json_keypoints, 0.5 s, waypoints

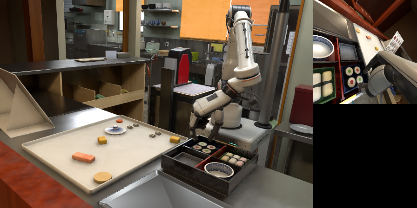R 427 72 999, -12 -12 -99, 71 -70 0, 22, tips 22 36 177, 21 97 178, 9 62 104, -14 58 93, -31 56 83. Base. Camera 1295 524 1407, -75 -60 -28, -64 77 5
{"arm": {"points": [440.6, 87.1, 1117.3, 411.6, 87.2, 998.9, 441.8, 57.7, 999.1], "thumb": [21.7, 35.9, 176.8], "index": [21.5, 96.8, 177.8], "middle": [8.6, 62.0, 104.5], "ring": [-14.2, 57.6, 93.5], "little": [-30.7, 56.4, 83.3]}, "base": [0.0, 0.0, 0.000]}

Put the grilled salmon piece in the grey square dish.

{"arm": {"points": [512.4, 34.0, 1145.7, 482.5, 27.9, 1027.4, 520.9, 3.9, 1027.6], "thumb": [21.7, 33.9, 176.8], "index": [21.6, 98.9, 177.9], "middle": [8.6, 62.3, 106.0], "ring": [-14.3, 57.5, 93.7], "little": [-30.4, 55.4, 84.7]}}
